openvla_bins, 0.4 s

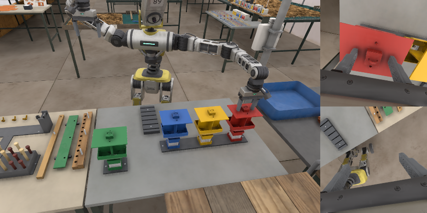R -387 -391 1029, -3 79 61, -99 -9 8, 110. L 452 8 1007, -3 79 62, -99 7 -14, 70. Base. Camera 1651, 3 -79 -61

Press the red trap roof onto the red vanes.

128 128 128 128 128 128 255 129 108 113 128 128 128 163 128 128 128
